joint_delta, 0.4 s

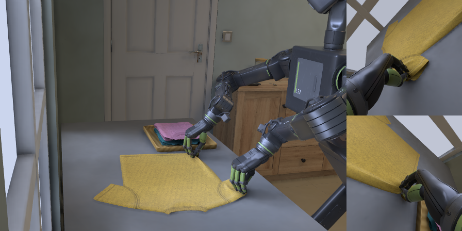R joints 56 49 -83 121 25 -75 79, 440 -160 796, 0 1 -100, 100 -1 0, 0, tips 16 48 120, 24 56 125, 4 55 124, -12 52 122, -28 53 109. L joints 83 42 -122 134 21 -78 111, 359 134 796, 0 -1 -100, -100 1 0, 0, tips 17 -47 121, 23 -57 126, 4 -52 124, -12 -50 122, -28 -52 109. Torso joints 393. Base. Camera 804 1173 1331, -19 -94 -27, -98 19 4

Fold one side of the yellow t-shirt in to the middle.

R506502504508510491497500t503520490i496483492m500493497r500499500l501499500 L532503504518534494495500t502480489i497519492m501506497r500501500l500500500 B500500500
